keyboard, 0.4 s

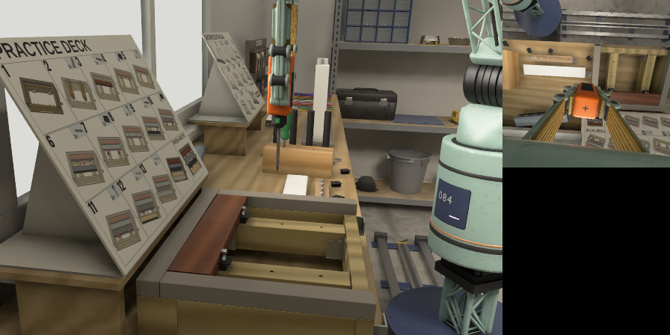R 61 107 885, 1 100 2, -23 2 -97, 41. Base. Camera 388, 1 28 96, 100 -3 0

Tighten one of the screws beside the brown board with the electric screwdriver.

> a29 r4 s91 x10
